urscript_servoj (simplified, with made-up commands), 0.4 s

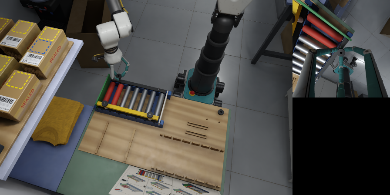R joints 95 87 -120 122 78 -69 -149, 392 -463 877, -1 2 -100, -99 -10 1, 23, tips 0 -18 198, 15 9 198, -16 9 199. Torso joints 430. Base. Camera 952 -140 1765, -47 -15 -87, -27 96 -2
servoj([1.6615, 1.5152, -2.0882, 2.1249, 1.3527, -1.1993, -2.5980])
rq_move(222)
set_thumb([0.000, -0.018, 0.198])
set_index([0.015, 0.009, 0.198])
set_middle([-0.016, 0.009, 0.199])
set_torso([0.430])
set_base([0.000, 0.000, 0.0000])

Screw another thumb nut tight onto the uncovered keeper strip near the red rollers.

servoj([1.6617, 1.5048, -2.0788, 2.0783, 1.3986, -1.1923, -2.6468])
rq_move(243)
set_thumb([0.000, -0.004, 0.194])
set_index([-0.003, 0.001, 0.192])
set_middle([0.005, -0.004, 0.191])
